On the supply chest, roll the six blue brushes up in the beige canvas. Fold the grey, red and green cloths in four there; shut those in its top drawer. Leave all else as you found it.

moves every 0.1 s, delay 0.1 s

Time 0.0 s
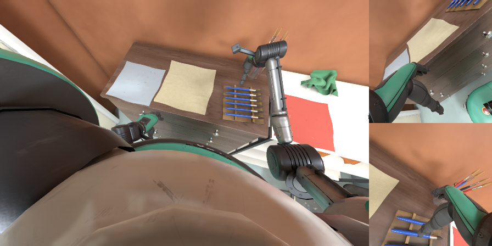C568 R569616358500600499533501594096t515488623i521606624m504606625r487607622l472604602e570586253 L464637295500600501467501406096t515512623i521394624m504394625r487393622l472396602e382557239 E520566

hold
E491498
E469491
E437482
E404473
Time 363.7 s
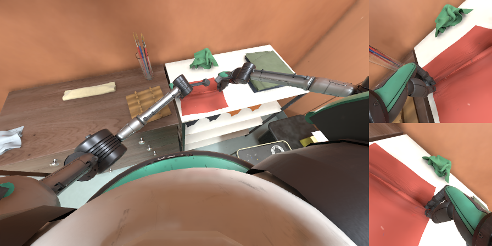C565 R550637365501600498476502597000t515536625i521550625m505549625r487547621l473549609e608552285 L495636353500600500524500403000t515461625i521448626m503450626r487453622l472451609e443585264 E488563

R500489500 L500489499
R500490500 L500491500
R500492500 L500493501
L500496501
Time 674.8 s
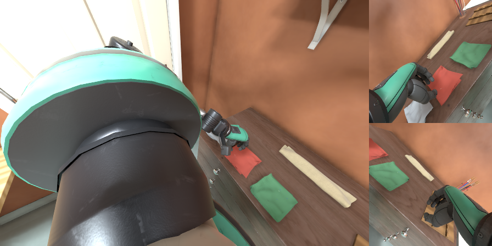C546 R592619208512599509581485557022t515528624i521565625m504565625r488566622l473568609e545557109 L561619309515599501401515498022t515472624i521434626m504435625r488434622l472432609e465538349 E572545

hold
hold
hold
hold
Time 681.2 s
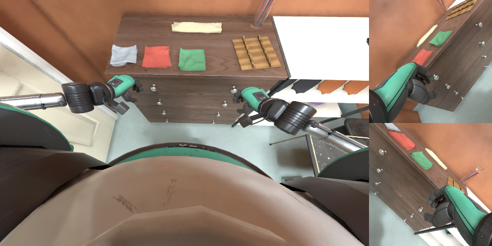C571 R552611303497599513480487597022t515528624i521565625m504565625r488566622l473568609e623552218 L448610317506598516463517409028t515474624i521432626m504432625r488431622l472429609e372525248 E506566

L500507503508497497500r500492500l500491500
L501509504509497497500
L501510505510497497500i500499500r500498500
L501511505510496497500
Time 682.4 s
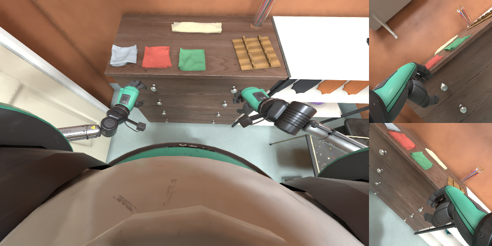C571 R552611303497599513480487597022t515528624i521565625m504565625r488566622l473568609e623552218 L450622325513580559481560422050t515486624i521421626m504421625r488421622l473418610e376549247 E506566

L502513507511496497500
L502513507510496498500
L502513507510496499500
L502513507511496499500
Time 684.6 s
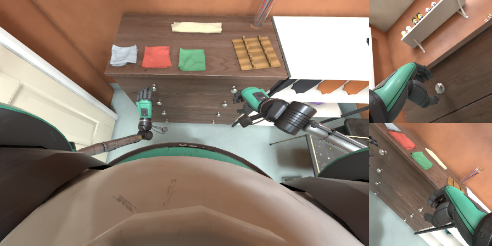C571 R552611303497599513480487597022t515528624i521565625m504565625r488566622l473568609e623552218 L453643338504532595499595468050t515486624i521421626m504421625r488421622l473418610e409588249 E506566

L501502505
L502502505
L502502505
L501502505
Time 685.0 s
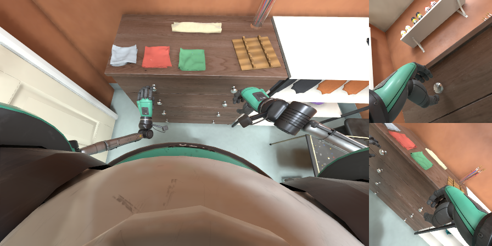C571 R552611303497599513480487597022t515528624i521565625m504565625r488566622l473568609e623552218 L453644341504532595499595468050t515486624i521421626m504421625r488421622l473418610e411589250 E506566

L501501505
L501502505
L501502505
L501502505
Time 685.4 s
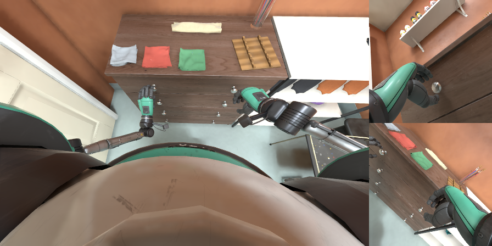C571 R552611303497599513480487597022t515528624i521565625m504565625r488566622l473568609e623552218 L453645343504532595499595468050t515486624i521421626m504421625r488421622l473418610e412589251 E506566

L501502505
L501502505
L500502505
L500502505
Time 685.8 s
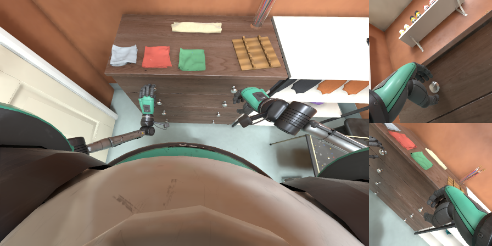C571 R552611303497599513480487597022t515528624i521565625m504565625r488566622l473568609e623552218 L454646345504532595499595468050t515486624i521421626m504421625r488421622l473418610e414590253 E506566

L501501505
L500501505
L500502506
L500502506501500500500
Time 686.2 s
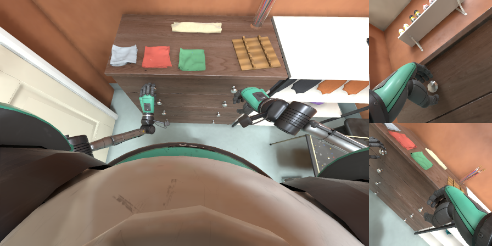C571 R552611303497599513480487597022t515528624i521565625m504565625r488566622l473568609e623552218 L454646347504532595499595468050t515486624i521421626m504421625r488421622l473418610e416590254 E506566

L500501504
L500500502
hold
hold
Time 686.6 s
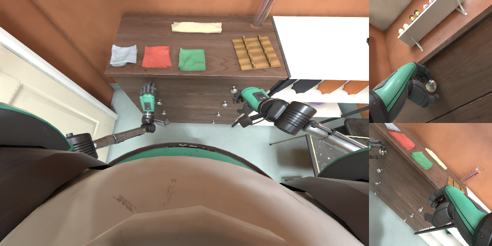C571 R552611303497599513480487597022t515528624i521565625m504565625r488566622l473568609e623552218 L454647349504531595499595469050t515486624i521421626m504421625r488421622l473418610e418591256 E506566

Lt500498500i500502500m500502500r500502500
Lt500495500i500505500m500505500r500505500l500503500
Lt500495500i500505500m500505500r500505500
Lt500496500i500506500m500505500r500506500l500503500
Lt500496500i500506500m500505500r500506500l500503500
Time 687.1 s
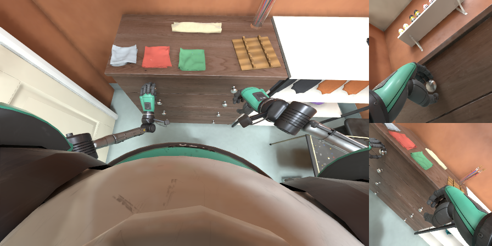C571 R552611303497599513480487597022t515528624i521565625m504565625r488566622l473568609e623552218 L454647349504531595499595469041t515481624i521425626m504425625r488425622l473421610e418591256 E506566

Li500506500m500505500r500506500l500503500
Lt500497500i500506500m500505500r500506500l500503500
Lt500497500i500501500m500505500r500506500l500504500
Lt500496500m500500499r500506500
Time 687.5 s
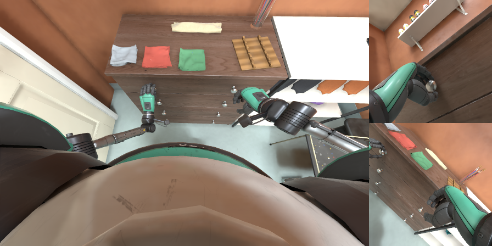C571 R552611303497599513480487597022t515528624i521565625m504565625r488566622l473568609e623552218 L454647349504531595499595469032t515478624i521431626m504430626r488433622l472424610e418591256 E506566

Lm500499499r500506500l500504500
Lt500501500i500502499m500502499r500503500l500505500
Lt500491498i500508498m500506499r500500499l500509500
Lt502477493i499515496m500509498
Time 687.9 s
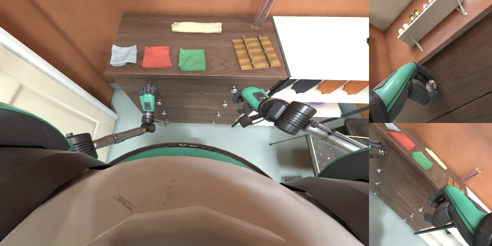C571 R552611303497599513480487597022t515528624i521565625m504565625r488566622l473568609e623552218 L454647349504531595499595469031t516476624i521431625m504430625r488439622l472430610e418591256 E506566

Lt503466487i499520494m500511496r500499500
Lt503468488
Lt503469488i499520493m501511496r500501500l500501500
hold
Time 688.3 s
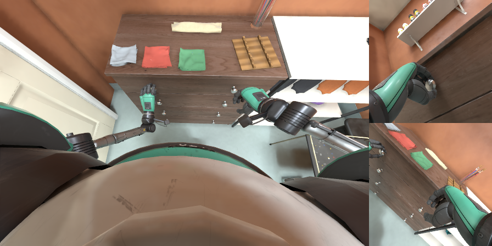C571 R552611303497599513480487597022t515528624i521565625m504565625r488566622l473568609e623552218 L454647349504532595498595468023t515471623i521433625m504434625r488438621l472436610e418591256 E506566

Li499520493
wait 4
L500498496
L499498493
L499498489
L499498485
L499498481
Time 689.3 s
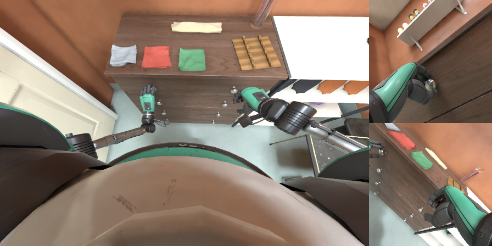C571 R552611303497599513480487597022t515528624i521565625m504565625r488566622l473568609e623551217 L454647348504532595499595468023t515471623i522433625m504434625r488439621l472437610e418591255 E506566

L499498478
L499497477
L499498476
L499498476
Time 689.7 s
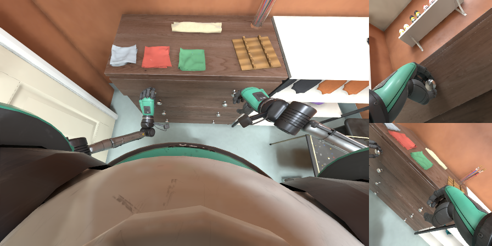C571 R552611303497599513480487597022t515528624i521565625m504565625r488566622l473568609e623551217 L454647342504532595499595468023t515471623i522433625m504434625r488439621l472437610e415590252 E506566

L499498476
L499497476
L498497476
L498498476
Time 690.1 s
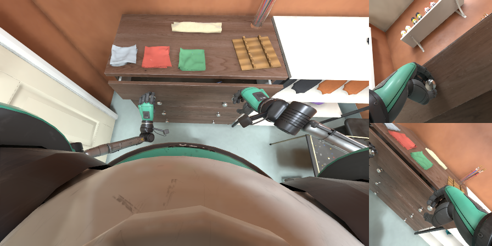C571 R552611303497599513480487597022t515528624i521565625m504565625r488566622l473568609e623551217 L454647335504532595499595468023t515471623i522433625m504434625r488439621l472437610e413590248 E506566

L499498476
L498498476
L498498476
L498498476
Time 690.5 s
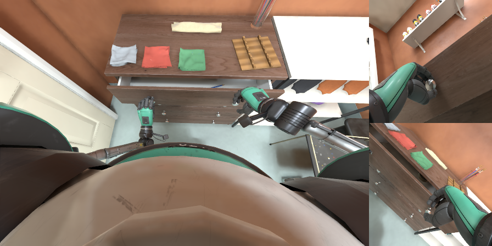C571 R552611303497599513480487597022t515528624i521565625m504565625r488566622l473568609e622551217 L453648328504532595499595468022t515471623i522433625m504434625r488439621l472437610e410589245 E506566

L498498475501499500500
L498498475
L498498476
L498498476
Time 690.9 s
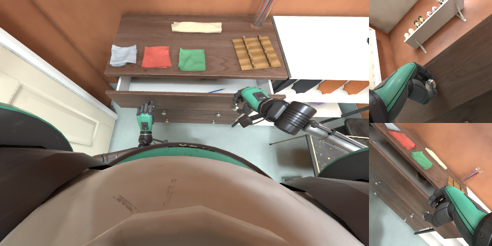C571 R552611303497599513480487597022t515528624i521565625m504565625r488566622l473568609e622551218 L453648320503532595499595468022t515471623i522433625m504434625r488439621l472437610e408589240 E506566

L498498476
L498498475
L498498475
L498498476
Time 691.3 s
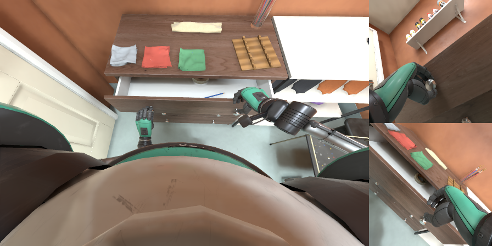C571 R552611303497599513480487597022t515528624i521565625m504565625r488566622l473568609e622551217 L453648314503532595499595468022t515471623i522433625m504434625r488439621l472437610e407588238 E506566

L498498476
L498498476
L498498475
L498498475
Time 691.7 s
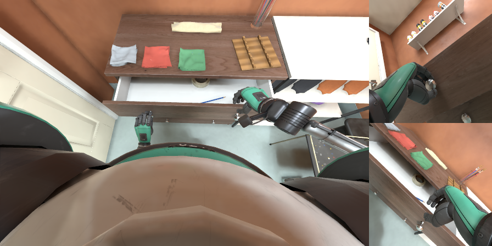C571 R552611303497599513480487597022t515528624i521565625m504565625r488566622l473568609e622551217 L453648307503532595499595468023t515471623i522433625m504434625r488439621l472437610e406588235 E506566

L498498475
L497498476
L497498477
L498498479
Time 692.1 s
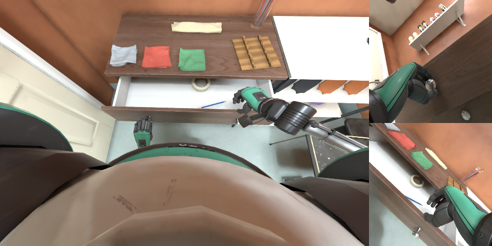C571 R552611303497599513480487597022t515528624i521565625m504565625r488566622l473568609e622551218 L453648300503532595499595468022t516471623i522433625m504434625r488439621l472437610e405587232 E506566

L498498480
L498498481
L498498482
L498498484
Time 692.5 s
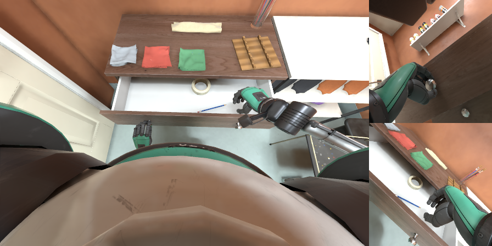C571 R552611303497599513480487597022t515528624i521565625m504565625r488566622l473568609e622551218 L453648295503532595499595468022t516471623i522433625m504434625r488439621l472437610e405587230 E506566

L498498485
L498498487
hold
hold
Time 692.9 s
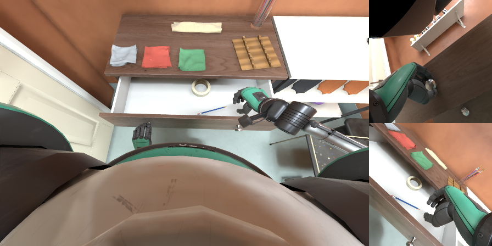C571 R552611303497599513480487597022t515528624i521565625m504565625r488566622l473568609e622551218 L452648292503532595499595468022t516471623i522433625m504434625r488439621l472437610e405587229 E506566

hold
L500499499500500500500
hold
hold
hold
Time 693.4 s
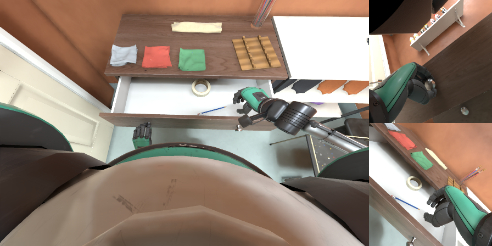C571 R552611303497599513480487597022t515528624i521565625m504565625r488566622l473568609e623552218 L453648293503533594498594467020t515470623i522435625m504436624r488439621l472437610e405587229 E506566

L500500499500500500500
hold
hold
L500498498
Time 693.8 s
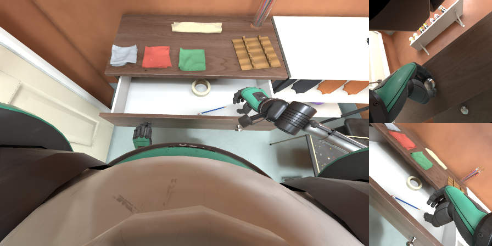C571 R552611303497599513480487597022t515528624i521565625m504565625r488566622l473568609e623552218 L453649293503533594498594467018t515468623i522435624m504436624r488439621l472437610e405587229 E506566

L500500500500500500500
hold
L500499499t503471488i499519494m500509498r500503500l500503500
hold
Lt503474490i498517495m501508498
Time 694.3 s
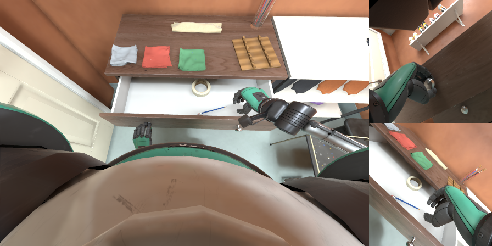C571 R552611303497599513480487597022t515528624i521565625m504565625r488566622l473568609e623552218 L453649294503534594498594466016t516468623i522436624m504437624r488440621l472438610e405587230 E506566

Lt501488496i499508498m501503499r500499500l500499500
Lt500501500i500500499m500499500r500498500l500498500
Lt500501500i500499500m500498500r500497500l500497500
Lt500501500i500499500m500497500r500497500l500496500
Lt500501500i500499500m500497500r500496500l500496500
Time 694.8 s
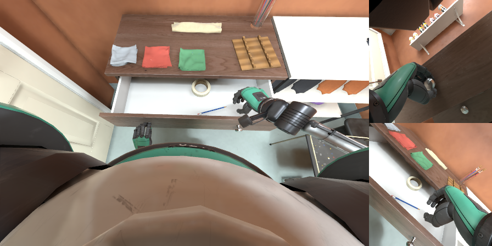C571 R552611303497599513480487597022t515528624i521565625m504565625r488566622l473568609e623552218 L453649293503534594498594466020t516470623i522433625m503437624r488439621l472437610e405587230 E506566

Lt500503500i500497500m500496500r500495500l500495500
Lt499512500i499489500m501489500r500486500l500486500
R500500500 Lt499515501i499485500m501488501r500485500l500487500
Lt500511501i499489500l500489499
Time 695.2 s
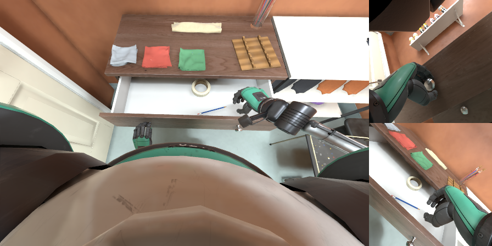C571 R552611303497599513480487597022t515528624i521565625m504565625r488566622l473568609e623552218 L453649293503534594498594466035t515478623i522427625m504428624r487428621l472426610e405587230 E506566

Li499491500m500496500r500495500
Li500493500m500498500
Li500493500
Li500493501
Li500493501
Li500492501
hold
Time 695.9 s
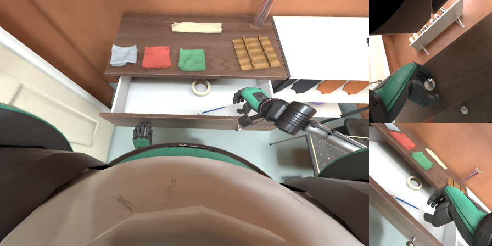C571 R552611304497599513480486597022t515528624i521565625m504565625r488566622l473568609e623552218 L453649293503533594498594467050t515486624i521421625m504421625r487421621l472418609e405587230 E506566

hold
hold
Li500492500
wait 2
R502500501 L498497491502500499500t500496500i500501500m500504500r500504500l501505500
R503500501499500500500 L497495479t500490500i500509500m500509500r500509500l501506500
R504500500 L498496475501500500500t500490500m500510500r500507500l500506500
R505499500 L499496480t500496500i500510500m500505500r500505500l500506500
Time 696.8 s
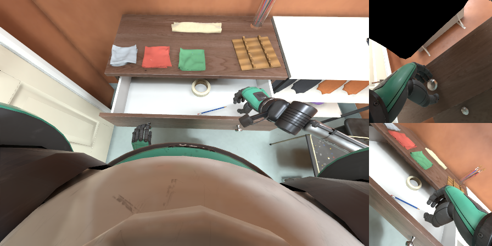C571 R553611304497599513480487597022t515528624i521565625m504565625r488566622l473568609e623551218 L452648288504532595499595468043t515482624i521422625m504425625r487425621l473422609e405586228 E506566

R506499501 L499495487t500497500m500503500r500503500l500505500
R507500502 L499493493t500494499
R508500502499500500500 L497487497499501500500t500499500
R509499502 L496480500499502500500t500496499i500503499m500501499
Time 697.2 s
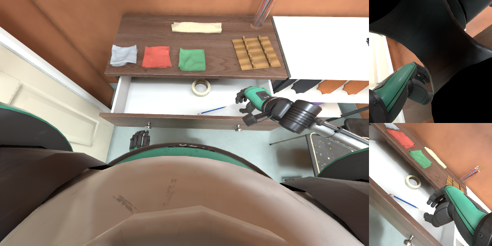C571 R555611304497599512480487597022t515528624i521565625m504565625r488566622l473568609e624547219 L452645282504531595499595469028t515475624i521431625m504431625r487430621l473429609e403585225 E506566

R511499502499500500500 L494474500499503499500t499502500i501500500m499500500
R512499503499500499500 L493469500499503499500i500499500m500500501
R513499503498500499500 L492467500499502500500
R515499503 L493467502498502500500
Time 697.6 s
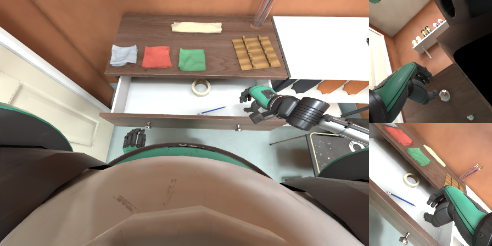C571 R560611305497599511480489597022t515528624i521565625m504565625r488566622l473568609e626539221 L450635281507534594498594467027t515474624i521432625m504432625r487431621l473429609e393577226 E506566

R516499503498500500500 L494469506498502500500
R517498505 L494470511497501500500
R519497506498500500500 L495471516497500500500m500500499
R520497505 L497473520497500500500
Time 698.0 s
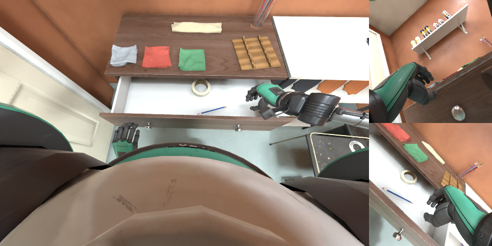C571 R567611307498600508480491598022t515528624i521565625m504565625r488566622l473568609e628522229 L447621284509538592497593462028t515475624i521431625m504432626r487431621l473429609e383565229 E506566

R521497503498500499500 L497476523496500500500
R520497502 L497478524496500501500
R518497501499501500500 L498482525494500501500
R516497500 L498485527492500501500
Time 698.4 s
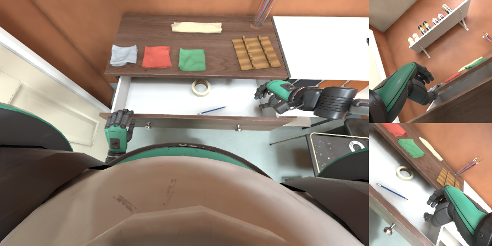C571 R576609308498600506480494598022t515528624i521565625m504565625r488566622l473568609e626510232 L445611293509543590496590457028t515475624i521431625m504432625r487431621l473429609e378555235 E506566

R515497500 L498486530491500501500
R515497500 L498487533491500501500
R515497499 L499488535491500501500
R515497499499500499500 L500489535490500501500
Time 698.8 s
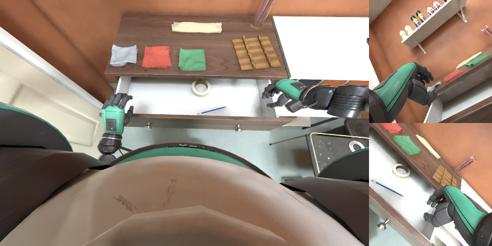C571 R583608308498600505481494598022t515528624i521565625m504565625r488566622l473568609e625505230 L444605306508555583495583445028t515475624i521431625m504432625r487431621l473429609e374546241 E506566

R514496499 L500490534490500501500
R513496499 L499491533491500501500
R512497499 L498491530491500501500
R511497499 L499492527490501501500
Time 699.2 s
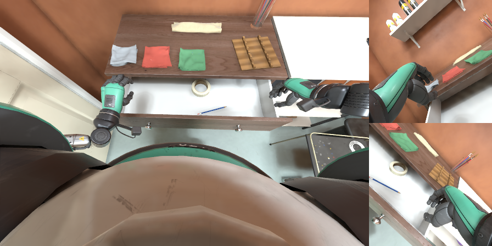C571 R589607308499600505481495598022t515528624i521565625m504565625r488566622l473568609e623500229 L444601321507567574494575434028t515475624i521431625m504432625r487431621l473429609e373539245 E506566

R510497499 L499493523490502501500
R509498499 L497493519491503502500
R508498499 L497494516491505503500
R507497499 L498494514491507503500
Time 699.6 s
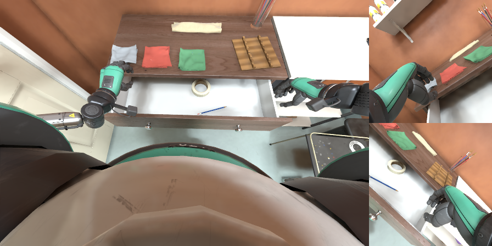C571 R593606308499600505481495598022t515528624i521565625m504565625r488566622l473568609e623498228 L443598331507577563491564424028t515475624i521431625m504432625r487431621l473429609e372533248 E506566

R507497499 L497494514491508503500
R507498500 L497495513492507502500
R504499500 L499497508495504501500
hold
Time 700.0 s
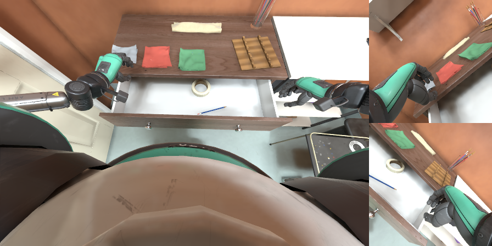C571 R596605307499600505481495598022t515528624i521565625m504565625r488566622l473568609e622496227 L442596337510585552480553417028t515475624i521431625m504432625r487431621l473429609e372526249 E506566

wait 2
L500499500
hold
R499500500
hold
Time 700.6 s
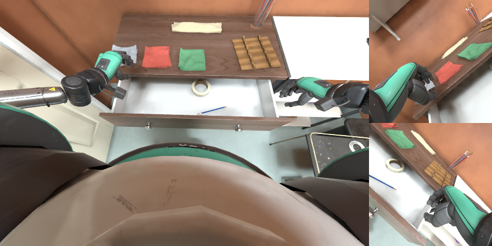C571 R597605307499600505481495598022t515528624i521565625m504565625r488566622l473568609e622496227 L442596338511586550479551417028t515475624i521431625m504432625r487431621l473429609e372526249 E506566

hold
hold
R502499500 L498499505496503502500
R505498499 L497497511492507503500
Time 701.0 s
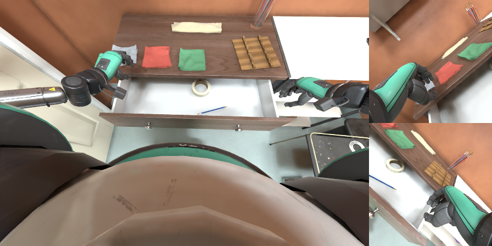C571 R596605307499600505481495598022t515528624i521565625m504565625r488566622l473568609e622496227 L442596338510586549478550416028t515475624i521431625m504432625r487431621l473429609e372526249 E506566

R506498499 L497495512491508503500
R506498499 L498496511491507503500
R505498500 L498496509491507503500
R505498500 L498496508491508502500
